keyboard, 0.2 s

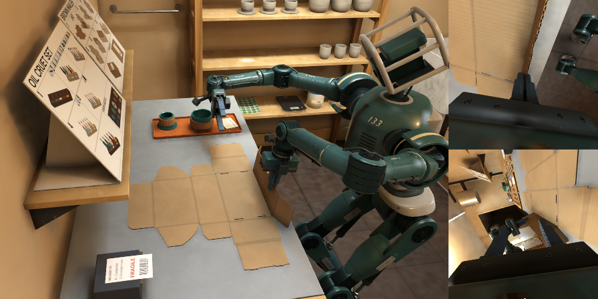R 12 717 1266, 17 28 -94, -6 96 28, 64. L 178 801 995, -15 99 -3, 97 15 18, 3. Base. Camera 1728, 2 55 83, 100 -3 0

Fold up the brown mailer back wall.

R> d9 r11 w9 i1 e1 L> d1 r3 x3
